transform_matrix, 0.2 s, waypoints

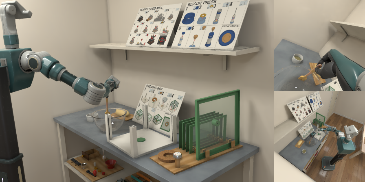R 540 -292 244, 35 30 -89, 74 50 46, 0, tips 16 39 124, 17 54 126, 7 45 63, -10 43 56, -22 41 51. Base. Camera -1130 -1194 710, 90 37 -23, 36 -93 -5
matrix: -0.580 0.736 0.349 0.540 0.813 0.498 0.301 -0.292 0.048 0.458 -0.888 0.244; gripper: 0.000; thumb: 0.016 0.039 0.124; index: 0.017 0.054 0.126; middle: 0.007 0.045 0.063; ring: -0.010 0.043 0.056; little: -0.022 0.041 0.051
base: 0.000 0.000 0.000

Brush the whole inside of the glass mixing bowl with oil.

matrix: -0.593 0.777 0.211 0.548 0.804 0.553 0.219 -0.288 0.054 0.300 -0.953 0.231; thumb: 0.018 0.049 0.121; index: 0.019 0.042 0.121; middle: 0.007 0.044 0.063; little: -0.021 0.041 0.052
